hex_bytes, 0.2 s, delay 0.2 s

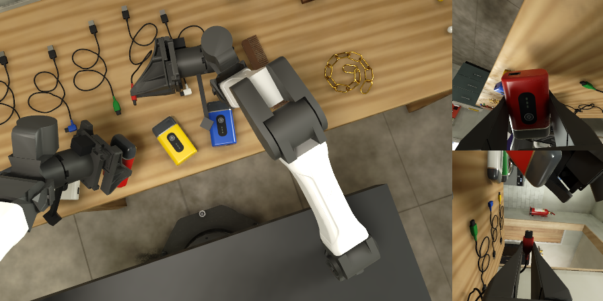R -184 785 213, -98 -2 -19, 2 -100 1, 13. L -224 804 69, 57 75 35, -74 28 61, 54. Camera 1670, -1 99 12, 100 1 0

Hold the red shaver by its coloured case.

800800800800800800F667B982482285D6CCA6A684
